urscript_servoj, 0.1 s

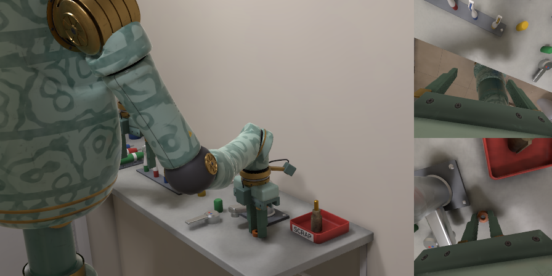R joints 19 11 -27 74 50 -104 64, 417 -188 14, 0 1 -100, -17 -99 -1, 22. L joints 38 37 -65 107 85 -111 97, 358 171 128, 0 0 -100, 0 -100 0, 110. Torso joints 533. Base. Camera -538 -1107 669, 63 71 -31, 73 -68 -7
servoj([0.3364, 0.1913, -0.4671, 1.2944, 0.8804, -1.8135, 1.1227]) # right
rq_move(203) # right
servoj([0.6662, 0.6506, -1.1320, 1.8742, 1.4825, -1.9410, 1.6843]) # left
rq_move(0) # left
set_torso([0.533])
set_base([0.000, 0.000, 0.0000])

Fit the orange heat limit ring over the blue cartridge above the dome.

servoj([0.3261, 0.1922, -0.4419, 1.3705, 0.9186, -1.9111, 1.1695]) # right
rq_move(222) # right
set_base([0.000, 0.000, 0.0001])
